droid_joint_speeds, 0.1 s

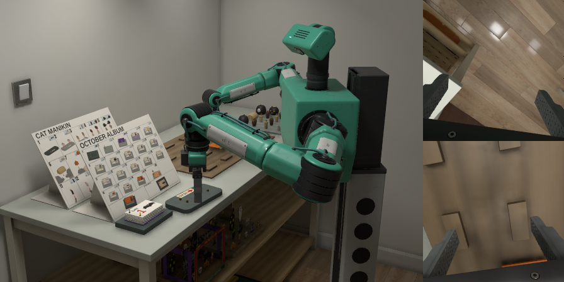R joints 65 95 -76 121 -94 78 -32, 396 -506 73, 1 1 -100, 85 -52 0, 91. L joints 109 77 -92 118 102 -102 42, 457 406 252, 0 0 -100, 0 100 0, 110. Torso joints 582. Base. Camera 453 1839 876, -2 -95 -32, -100 2 0

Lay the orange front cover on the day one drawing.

[0.47, 0.29, -0.52, -0.37, 0.11, -0.07, -0.68, 0.17, 0.00, 0.00, 0.00, 0.00, 0.00, 0.01, 0.00, 0.00, 0.003, 0.000, 0.000, 0.00]
